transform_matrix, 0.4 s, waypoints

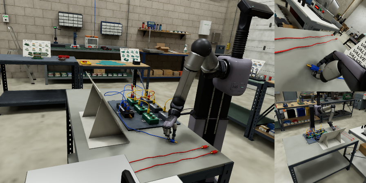R 293 -427 16, 20 14 -97, 57 -82 0, 9, tips 13 24 104, 13 54 105, 6 38 53, -8 35 47. Base. Camera 1104 -745 503, -95 15 -29, 13 99 8
matrix: 0.798 0.569 0.200 0.293 0.552 -0.822 0.138 -0.427 0.242 0.000 -0.970 0.016; gripper: 0.009; thumb: 0.013 0.024 0.104; index: 0.013 0.054 0.105; middle: 0.006 0.038 0.053; ring: -0.008 0.035 0.047
base: 0.000 0.000 0.000

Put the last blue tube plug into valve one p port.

matrix: 0.798 0.569 0.200 0.293 0.552 -0.822 0.137 -0.427 0.242 0.001 -0.970 0.078; gripper: 0.011; thumb: 0.013 0.022 0.104; index: 0.013 0.056 0.105; middle: 0.006 0.037 0.061; ring: -0.008 0.034 0.056
